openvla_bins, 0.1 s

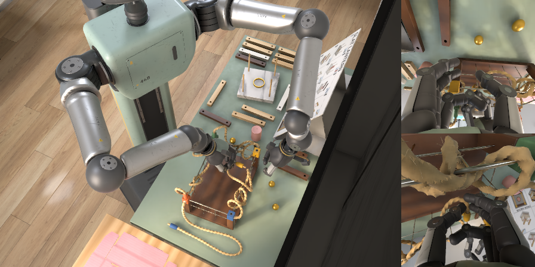R 110 98 1529, 55 34 77, 31 -93 19, 4, tips 0 -12 146, 23 1 142, 0 9 146, -23 -21 97. L 236 107 1492, -25 40 88, -38 80 -47, 27, tips 0 23 145, 23 -25 146, 0 -21 147, -23 22 97. Base. Camera 1442, -6 -52 -85

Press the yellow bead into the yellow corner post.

128 128 129 128 128 128 0 128 128 128 128 128 128 128 128 128 128 128 128 128 128 128 128 128 128 55 128 128 128 128 128 128 128 128 128 128 128 128 128 128 128
